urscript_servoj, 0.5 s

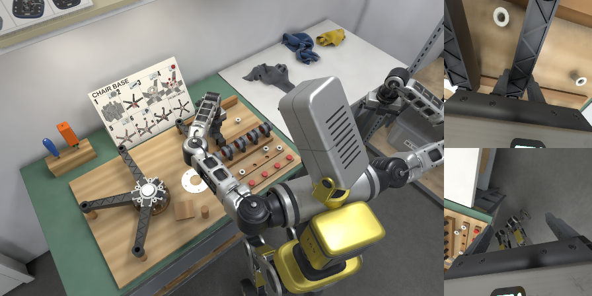R joints 126 89 -101 122 -76 111 -110, 300 -380 257, 0 0 -100, -57 -82 0, 110. L joints 84 22 -93 54 89 -82 51, 584 179 69, 0 0 -100, 32 -95 0, 35. Torso joints 375. Base. Camera -231 401 1124, 55 -18 -81, -31 -95 -1
servoj([2.2016, 1.5582, -1.7639, 2.1306, -1.3185, 1.9338, -1.9117]) # right
rq_move(0) # right
servoj([1.4667, 0.3818, -1.6311, 0.9395, 1.5517, -1.4334, 0.8825]) # left
rq_move(174) # left
set_torso([0.375])
set_base([0.000, 0.000, 0.0000])

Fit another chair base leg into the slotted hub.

servoj([2.2019, 1.5591, -1.7637, 2.1314, -1.3185, 1.9341, -1.9117]) # right
servoj([1.5016, 0.3976, -1.6138, 0.9716, 1.5565, -1.4734, 0.8916]) # left
rq_move(197) # left
